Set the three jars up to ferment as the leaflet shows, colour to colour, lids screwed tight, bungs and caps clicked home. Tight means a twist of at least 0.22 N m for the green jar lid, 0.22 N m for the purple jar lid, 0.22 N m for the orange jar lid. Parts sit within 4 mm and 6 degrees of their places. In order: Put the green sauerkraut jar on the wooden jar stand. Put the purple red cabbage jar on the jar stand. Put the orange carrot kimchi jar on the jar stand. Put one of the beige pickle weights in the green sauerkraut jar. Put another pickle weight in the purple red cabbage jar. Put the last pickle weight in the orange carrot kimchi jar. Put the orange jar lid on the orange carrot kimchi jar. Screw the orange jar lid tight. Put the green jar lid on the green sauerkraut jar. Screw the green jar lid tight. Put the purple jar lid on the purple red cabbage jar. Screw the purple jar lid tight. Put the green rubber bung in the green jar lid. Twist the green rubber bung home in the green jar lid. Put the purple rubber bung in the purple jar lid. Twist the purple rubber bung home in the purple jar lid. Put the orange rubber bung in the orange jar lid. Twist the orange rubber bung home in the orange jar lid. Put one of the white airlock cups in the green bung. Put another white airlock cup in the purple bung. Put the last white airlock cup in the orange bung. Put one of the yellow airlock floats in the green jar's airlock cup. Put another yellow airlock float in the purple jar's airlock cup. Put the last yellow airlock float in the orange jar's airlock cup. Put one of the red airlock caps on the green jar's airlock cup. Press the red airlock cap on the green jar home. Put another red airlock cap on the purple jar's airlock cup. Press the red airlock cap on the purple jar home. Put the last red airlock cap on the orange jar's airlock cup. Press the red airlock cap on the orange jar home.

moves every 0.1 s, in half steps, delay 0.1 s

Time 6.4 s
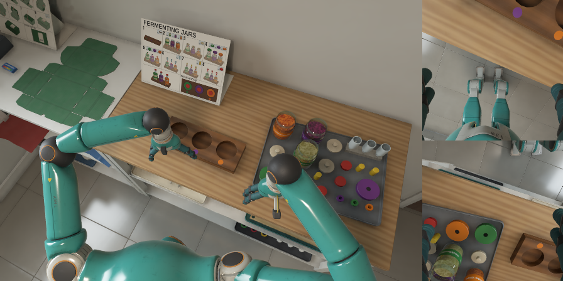C563 R530698304500600501400500505126t500425646i512574647m488574647e564660240 L452713347500600499600500495126t500575645i512426647m488426647e380667332

hold
R499494498e493488493 L500492500
R501478497502500499500e485466481 L501476497e502498503
R499460496503500501500e477442474 L499458496503500501500e504490502
R499448496503500501500e473428472 L499444496e505476497
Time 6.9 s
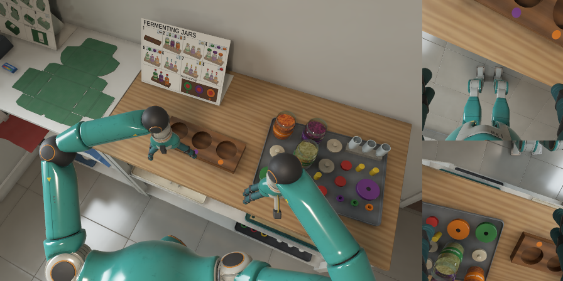C563 R530693304500600502400500505126t500425646i512574647m488574647e561653237 L451707346500600500600500495126t500575645i512426647m488426647e380666332

R499442496e473426475 L501440497503500501500e506466488
R501450497503500501500e479434480 L502450499502500499500e505464487
R501458497e486438483 L499458498e503464483
R500460500e483434485 L500460500e505464479
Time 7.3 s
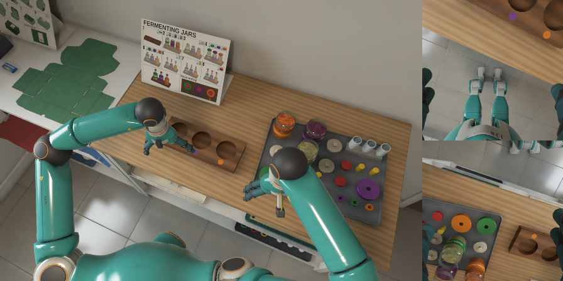C563 R530682303500600503400500505126t500425646i512574647m488574647e556638232 L451696346500600502600500495126t500575645i512426647m488426647e382658329

R500460500e476430487 L500462500e507464475
R499470503497500499500e474430491 L499474503498500501500e509472474
R500486507e472434498 L499492506497500499500e510484476
R502502511496500501500e477460506 L500508507496500501500e508502490
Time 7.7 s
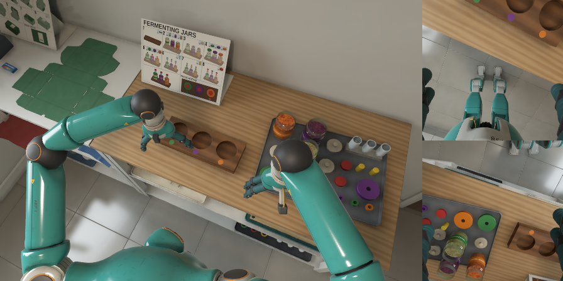C563 R530675303501600502400501505126t500425646i512574647m488574647e551623231 L451689346500600501600500495126t500575645i512426647m488426647e383651324

L500512507
hold
hold
R499496496
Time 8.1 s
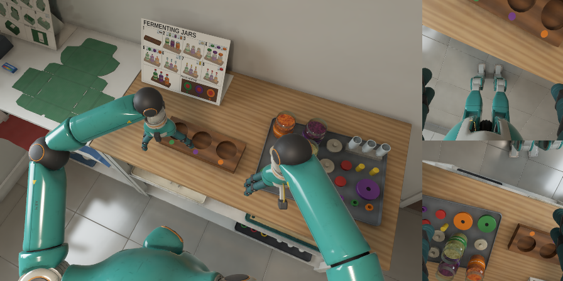C563 R530676305500600500400500505126t500425646i512574647m488574647e549622232 L452691347500600499600500495126t500575645i512426647m488426647e384653324

hold
R501500502500498500500
R509502506500490500500
R518506509502480499500
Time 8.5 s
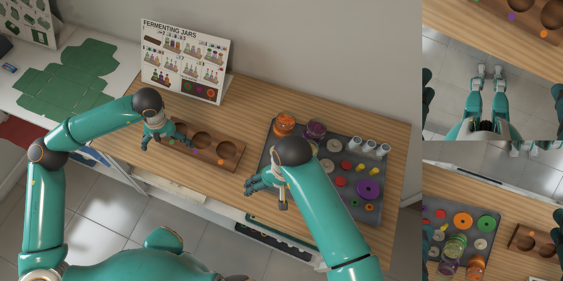C563 R531677305500600500400500502126t500425646i512574647m488574647e550622232 L451691347500600499600500495126t500575645i512426647m488426647e384653324

R528510512502472499500
R534512518502464499500
R542516522502456499500
R549522525502450499500
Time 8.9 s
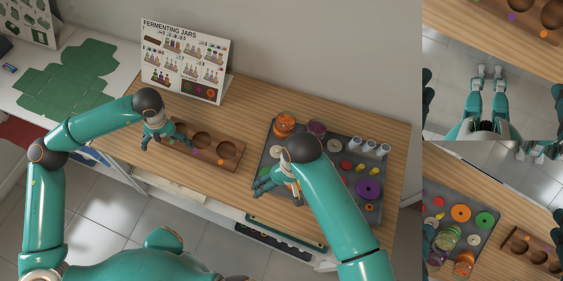C563 R538679308501600502403501476126t500425646i512574647m488574647e557627235 L451691347500600499600500495126t500575645i512426647m488426647e384653324

R556528525502446499500e552550522
R560532527503444498500e555558523
R564538526503442498500e551562521
R566546525502440499500e547564519
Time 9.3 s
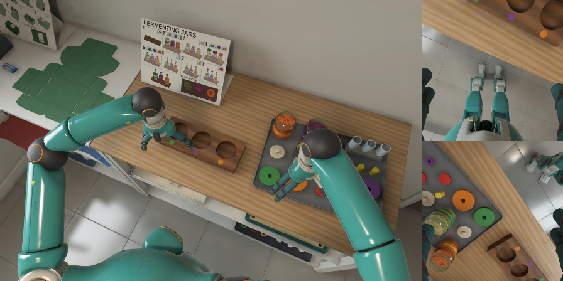C563 R551686314500600503421502439126t500425646i512574647m488574647e568639240 L452691347500600500600500495126t500575645i512426647m488426647e384652324

R569552523501440497500e545570520
R569554518501442497500e542572515
R565560513501446497500e537572511
R561560511501450497500e530572508
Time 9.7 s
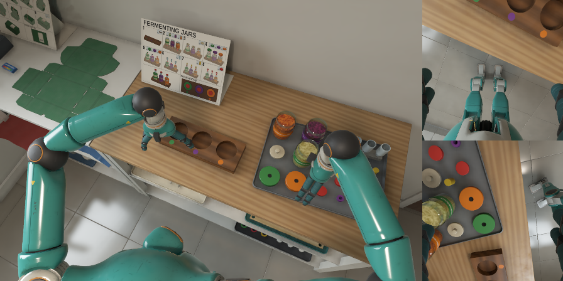C563 R566698318500600503453503412126t500425646i512574647m488574647e577654243 L451691347500600500600500495126t500575645i512426647m488426647e384652324

R558558506499454498500e526568506
R552558501497460499500
R543550499497466499500
R534546496497472499500
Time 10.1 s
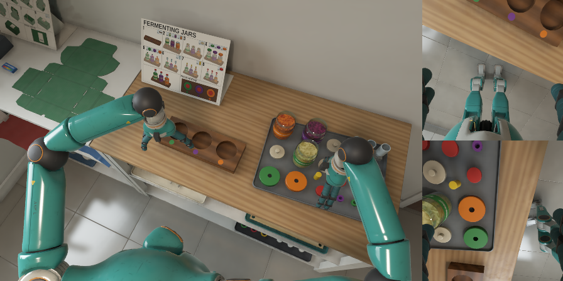C563 R577710318499600501482501402126t500425646i512574647m488574647e581668244 L452691347500600500600500495126t500575645i512426647m488426647e384652324

R527538496499478498500e509540499
R519528496499484498500e507534500
R511516498499490498500e503518498
Re501506502
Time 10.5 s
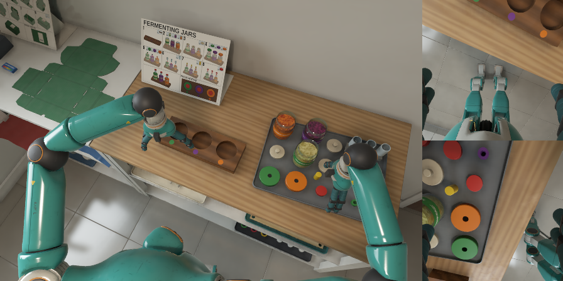C563 R582717317500600500495500400126t500425646i512574647m488574647e583674244 L452691347500600499600500495126t500575645i512426647m488426647e384652324

R500500500500500500500
hold
hold
B503499503
B514494513
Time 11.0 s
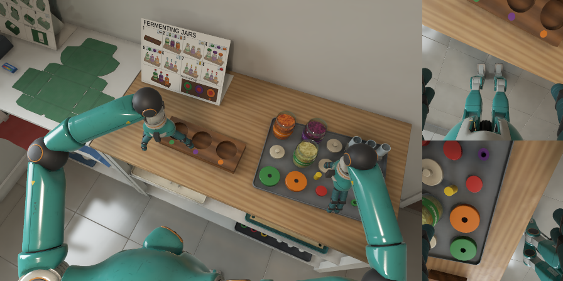C563 R582717317500600500495500400126t500425646i512574647m488574647e583674245 L451691347500600500600500495126t500575645i512426647m488426647e384652324

B529488528
B542483540
B547482544
B544483541
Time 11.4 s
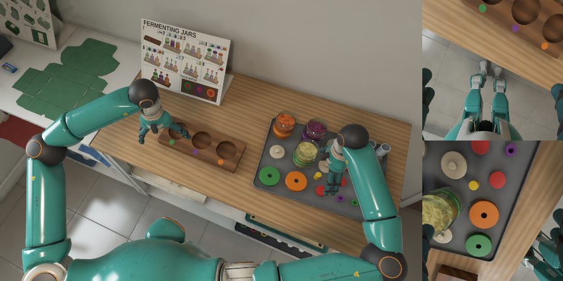C563 R580717342500600500503500400126t500425646i512574647m488574647e588675275 L448691360500600500600500504126t500575645i512426647m488426647e382653333

B532487531
B516493516
L498496487
hold
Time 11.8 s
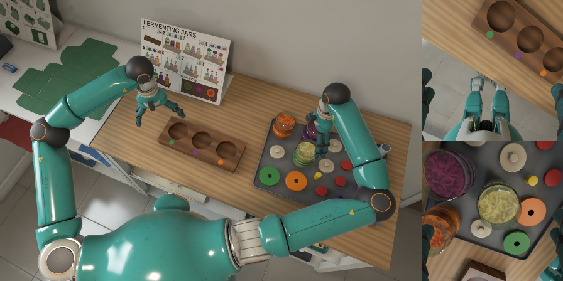C563 R577717365500600500511500401126t500425646i512574647m488574647e590674292 L444691373500600499599500511126t500575645i512426647m488426647e381652338

hold
hold
hold
hold
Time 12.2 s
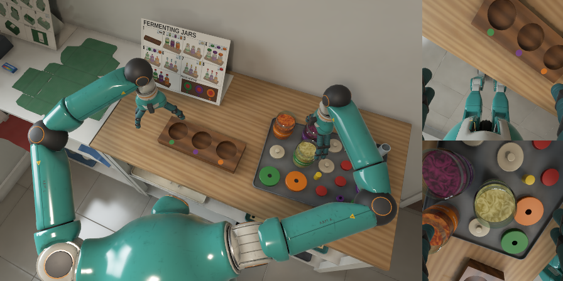C563 R577717363500600500511500401126t500425646i512574647m488574647e590674291 L443691371500600499599500511126t500575645i512426647m488426647e381652338

hold
hold
hold
R500518496t500501500i500499500m500499500e501502493
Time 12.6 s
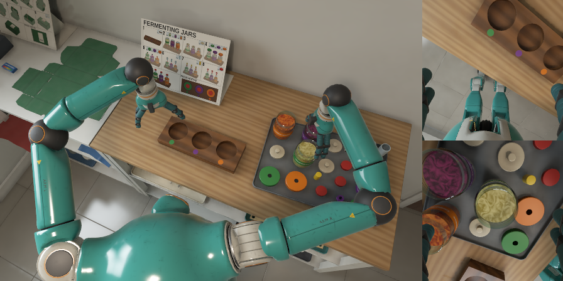C563 R577717363500600500511500401126t500425646i512574647m488574647e590674292 L443691371500600500599500511126t500575645i512426647m488426647e381652338

R499536489t500510500i500490500m500490500e504508485
R499552489t500512500i500488500m500488500e506518489
R500560496t500511500i500489500m500489500e506526493
R499568498t500508499i500490499m500490499e506528493
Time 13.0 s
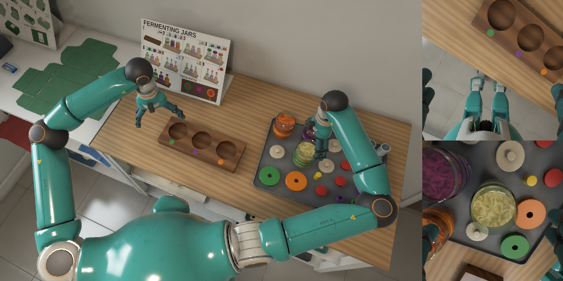C563 R577725362500600500511500401112t500435646i512563647m488563647e591678289 L443691371500600500599500511126t500575645i512426647m488426647e381652338

R500568500t500507500i500496500m500496500
R498560501t500506500i500496500m500496500
R498554501t500501500i500499500m500499500
R500540500t500504502i500491501m500491501
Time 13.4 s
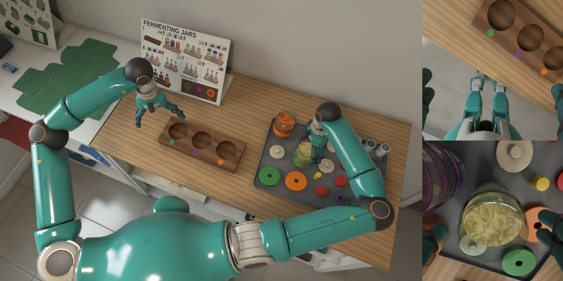C563 R576739362500600500511500401097t500443646i512557647m488557647e591683289 L444691371500600500599500511126t500575645i512426647m488426647e381652338

R500526500t500499500i500498500m500498500
R500512500t500502500i500499500m500499500
Rt500516499i500489500m500489500
Rt500501499i500500499m500500499
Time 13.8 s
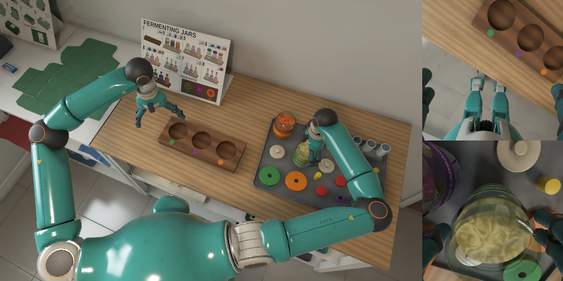C563 R577744362500600500511500401092t500444646i512553647m488553647e592685289 L444691371500600500599500511126t500575645i512426647m488426647e381652338

Rt500507499i500493499m500493499
Rt500497500i500499500m500499500
Rt500515500i500486500m500486500
Rt500529496i500476498m500476498
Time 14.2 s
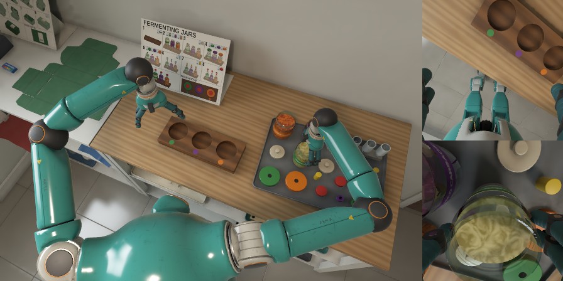C563 R577744362500600500511500401081t500450646i512548647m488548647e592685289 L444691371500600500599500511126t500575645i512426647m488426647e381652338

Rt500538492i500470495m500470495
Rt500536492
Rt500539490i500468494m500467494
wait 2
R500480500 L482498495e483488492
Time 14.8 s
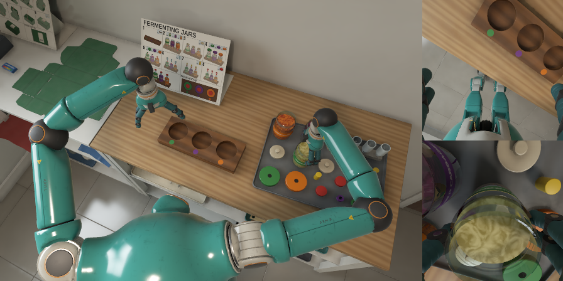C563 R577744362500600500511500401075t500453646i512545647m488546647e592685289 L444691371500600500599500511126t500575645i512426647m488426647e381652338

R496456502500498500500 L464494490e464480484
R477428507502496499500 L441490483e443482478
R452416511500494500500 L424490479
R429438518500492500500 L420492480
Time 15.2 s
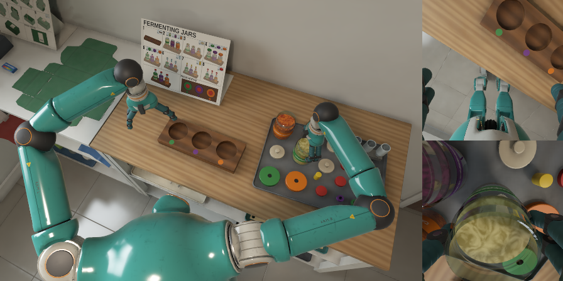C563 R572732363500600500513500401075t500453646i512545647m488546647e591679291 L432689368500600500599500511126t500575645i512426647m488426647e369649333

R418470523500492500500 L428492483e438494472
R408490526500492500500 L430492482e440482462
R398492528500492500500e478544575 L425488478e437484456
R392492529500492500500e469532579 L418486477e437494456
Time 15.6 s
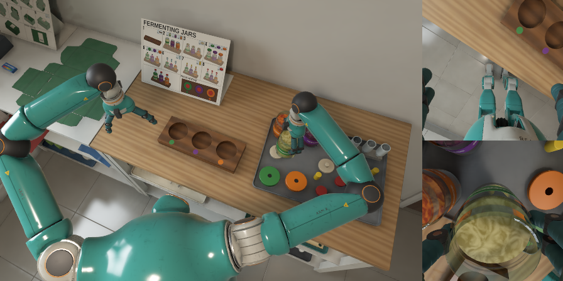C563 R553728368500600500519500402075t500453646i512545647m488546647e587684304 L417687364500600500599500511126t500575645i512426647m488426647e356647326

R389494528501492502500e464516579 L416490477e438502458
R390494530501490502500e459504577 L417490479
R392496529501490502500e453500578 L419492478
R393492531503492501500e445496577 L419486478
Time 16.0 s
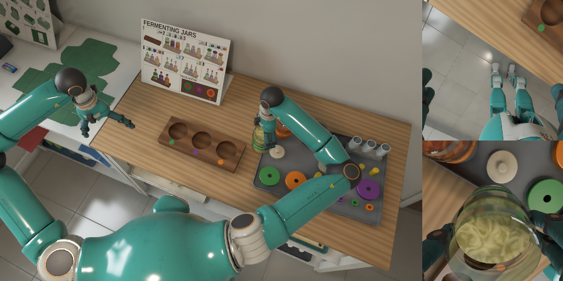C563 R529728375500600500525500403075t500453646i512545647m488546647e578687321 L399685359500600500599500511126t500575645i512426647m488426647e342647316

R394496528500492500500e440494575 L418492477
R392496529500492500500e435488573 L416490477
R391494527503492501500e430488568 L419488478
R393496526503492501500e424494564 L430490482
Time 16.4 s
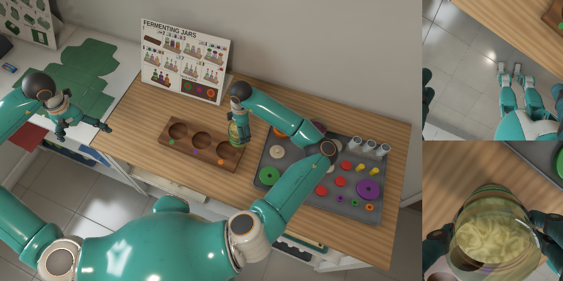C563 R506729381500600500531500405075t500453646i512545647m488546647e564685337 L381683355500600499599500511126t500575645i512426647m488426647e332649305

R394494528501492502500e420486560 L447492485
R394496528500492500500e414486556 L467496491
R394496528500492500500e408494550 L487500495
R392496529501492502500 L497500499
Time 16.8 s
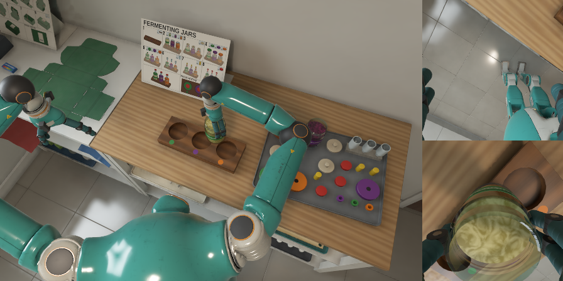C563 R483729387500600499537499407075t500453646i512545647m488546647e545684349 L374682353500600499599500511126t500575645i512426647m488426647e329650300

R394494528503492501500
R393496526502492499500
R393496526502492499500
R397496526501492502500
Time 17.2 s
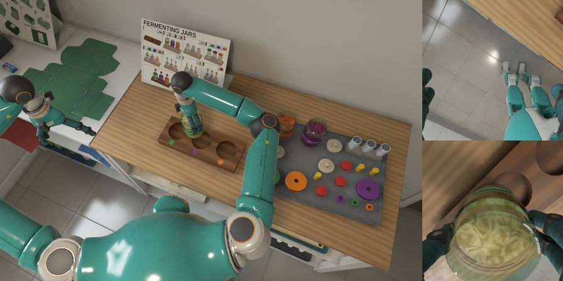C563 R460729394501600500542499409075t500453646i512545647m488546647e523683356 L374682353500600499599500511126t500575645i512426647m488426647e329650300

R409496523501492502500
R433502518
R465514510
R486514504
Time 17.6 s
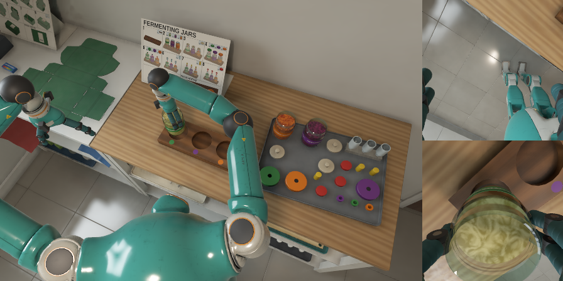C563 R446730398500600500545500411075t500453646i512545647m488546647e507682357 L373682353500600499599500511126t500575645i512426647m488426647e329650300

hold
hold
R502496499
hold
hold
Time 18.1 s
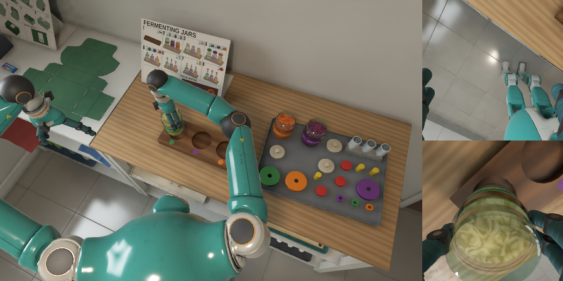C563 R445732398500600500545500411075t500453646i512545647m488546647e507683357 L374682353500600499599500511126t500575645i512426647m488426647e329650300

R506504499
R513514500
R511524499
R504528500
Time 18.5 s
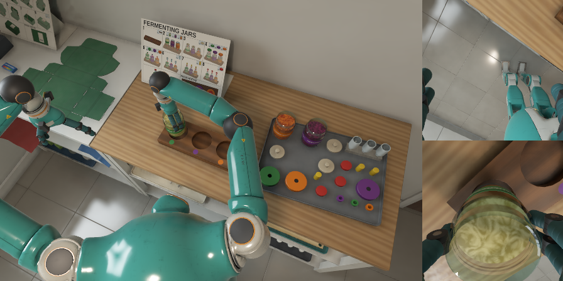C563 R447735398500600500545500411075t500453646i512545647m488546647e509685357 L374682353500600499599500511126t500575645i512426647m488426647e329650300

R500528500
R499526498
R499520498
R502514499
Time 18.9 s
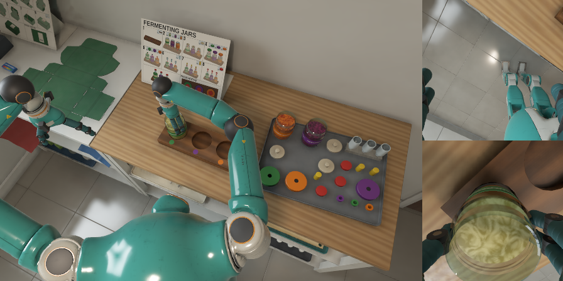C563 R447742398500600500545500411075t500453646i512545647m488546647e509689357 L374682353500600499599500511126t500575645i512426647m488426647e329650300

R500502500
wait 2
R499502498t500520498i500483499m500483499
Rt500500501i500500501m500500501
Rt500499500i500502500m500502500
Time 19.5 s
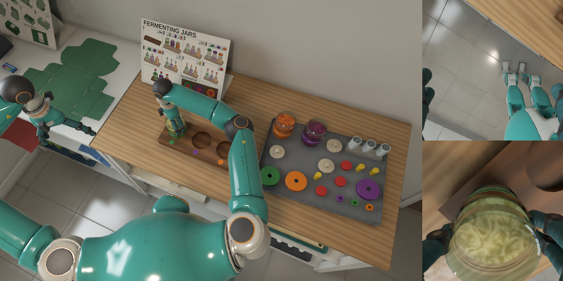C563 R447743398500600500545500411078t500451646i512546647m488547647e509689357 L374682353500600499599500511126t500575645i512426647m488426647e329650300

Rt500498500i500503500m500503500
Rt500498500i500504500m500504500
Rt500495500i500506500m500506500
Rt500494500
Rt500496500
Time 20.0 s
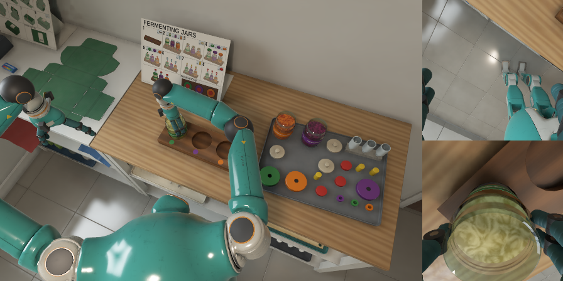C563 R447743398500600500545500411087t500447646i512551647m488551647e509689357 L374682353500600499599500511126t500575645i512426647m488426647e329650300

Rt500499500
hold
R501488502
R501470502
R506444499t500496500i500505500m500505500
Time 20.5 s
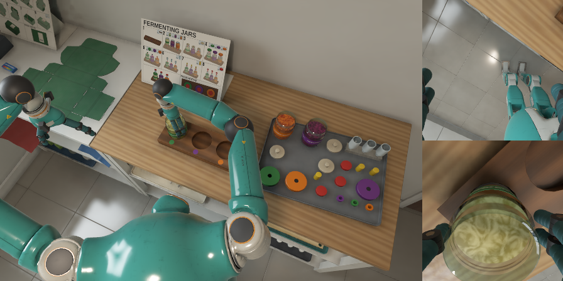C563 R447741398500600500545500411091t500445646i512553647m488553647e509688357 L374682353500600499599500511126t500575645i512426647m488426647e329650300

R516420497
R542424496
R577456495i500502499
R603484493
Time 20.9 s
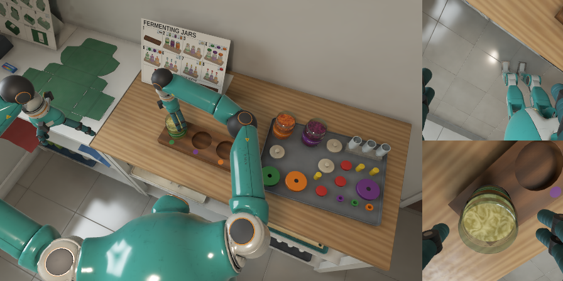C563 R454727397500600500545501411099t500442646i512557647m488558647e518681357 L374682352500600499599500511126t500575645i512426647m488426647e329650300

R611494492
R610496490
R608496491
R608496491
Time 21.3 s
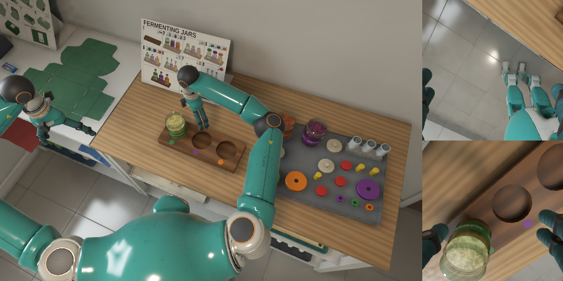C563 R477725395500600501545501411100t500442646i512558646m488558647e539681352 L374682353500600499599500511126t500575645i512426647m488426647e329650300

R611496492
R609498493
R609498493
R608496491
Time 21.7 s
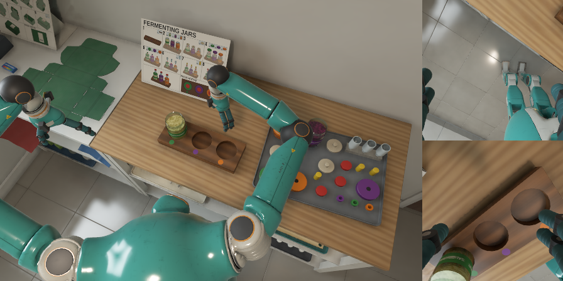C563 R501725393500600501545501411100t500442646i512558646m488558647e557680342 L374682353500600499599500511126t500575645i512426647m488426647e329650300

R608496491
R610496490
R608496491
R609496493
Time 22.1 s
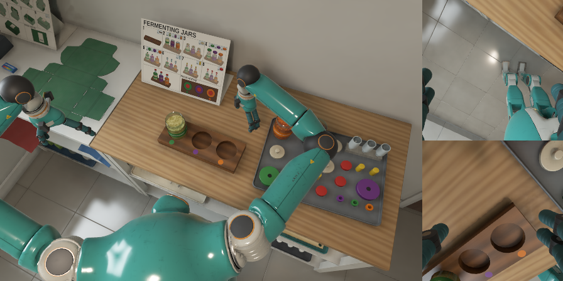C563 R524724391500600501545501411100t500442646i512558646m488558647e570678331 L374682353500600499599500511126t500575645i512426647m488426647e329650300

R608496494500498500500
R609496493
R608498491
R610498490
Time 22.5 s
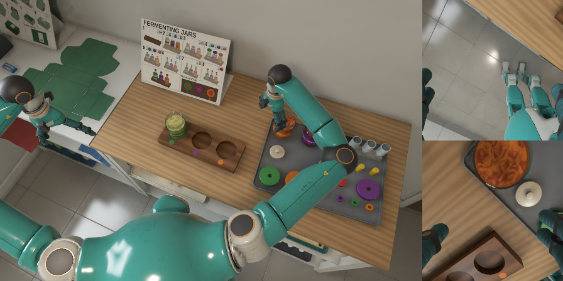C563 R548723389500600501546501411100t500442646i512558646m488558647e578675320 L374682353500600499599500511126t500575645i512426647m488426647e329650300

R609496493
R609496493
R608496491
R600502492
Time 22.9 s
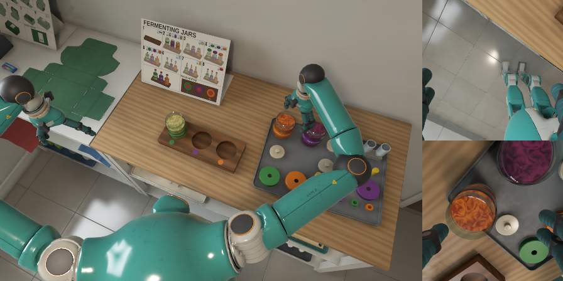C563 R571722387500600500546501411100t500442646i512558646m488558647e582673313 L374682353500600499599500511126t500575645i512426647m488426647e329650300

R588512494
R565524496
R532530498
R511524499500500500500
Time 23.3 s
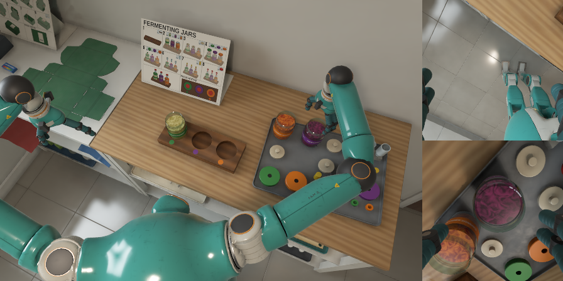C563 R588726385500600500546500411100t500442646i512558646m488558647e583674311 L374682353500600499599500511126t500575645i512426647m488426647e329650300

R502512499
hold
hold
R500512496t500504499i500495500m500497499
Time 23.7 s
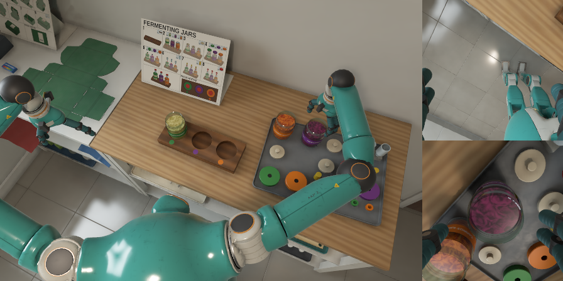C563 R589728385500600500546500411100t500442646i512558646m488558647e583674311 L374682352500600499599500511126t500575645i512426647m488426647e329650300

R501528493
R501544493t500503500m500496500
R501552497t500503501i500497501
R499550498t500511501i500491501m500492501
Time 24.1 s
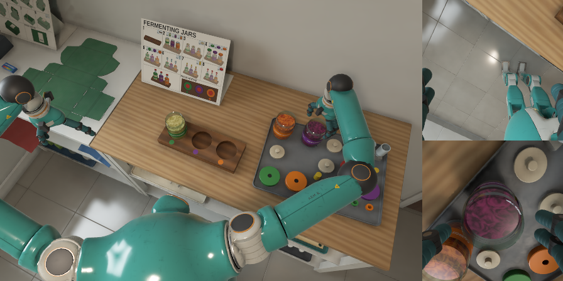C563 R589735384500600500546500411092t500445645i512554646m488555647e584676310 L374682352500600499599500511126t500575645i512426647m488426647e329650300

R500544500t500500501i500498500m500498500
R500530500t500506500i500494500m500492500
R502522499t500494499i500505499m500503499
R500510500t500496499i500504500
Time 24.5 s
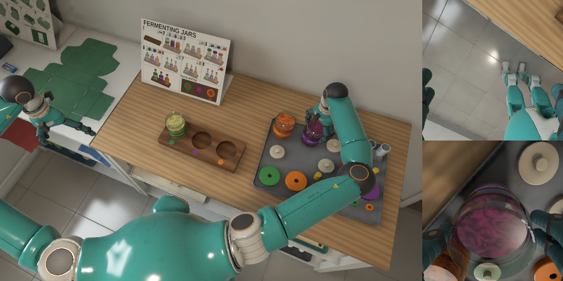C563 R589743384500600500546500411082t500449646i512548647m488549647e584678310 L374682353500600499599500511126t500575645i512426647m488426647e329650300

Rt500495499i500505500m500505500
Rt500498500
Rt500507500i500496500m500495500
Rt500508500i500489500m500488500
R500500500i500489500
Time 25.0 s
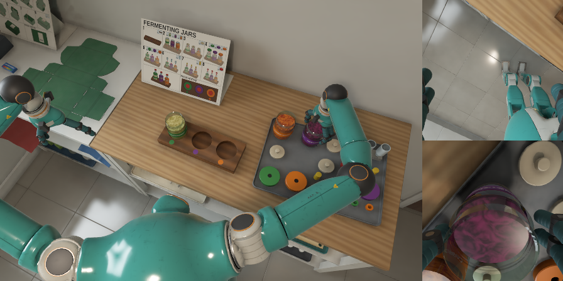C563 R589744384500600500546500411086t500448646i512551647m488551647e584679310 L374682353500600499599500511126t500575645i512426647m488426647e329650300

Rt500498500i500495500m500495500
Rt500504500i500497500m500496500
Rt500520499i500486499m500485499
Rt500536494i500475496m500474496
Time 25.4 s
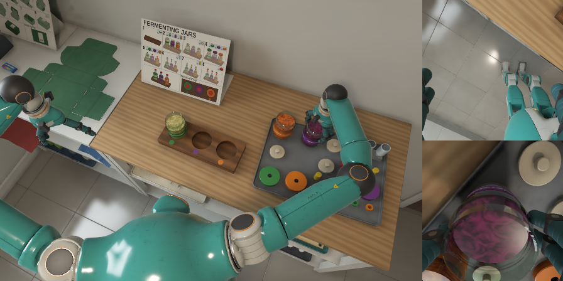C563 R589744384500600501546500411077t500451645i512545647m488545647e584679310 L374682352500600499599500511126t500575645i512426647m488426647e329650300

Rt500539492i500471495m500470495
Rt500541491i500468494m500467494
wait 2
R500480500
R500458500
R498424501500500500500
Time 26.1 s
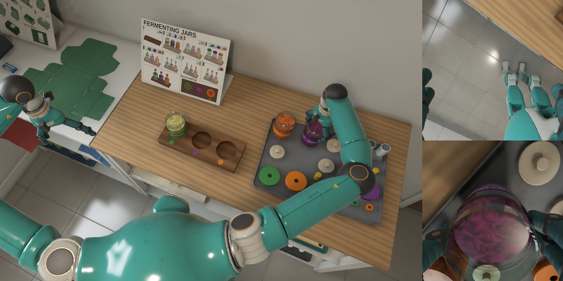C563 R589741384500600500546500411075t500452645i512544647m488544647e584678310 L374682353500600499599500511126t500575645i512426647m488426647e329650300

R493398499500498500500
R486386498
R478390495499496498500
R463398493
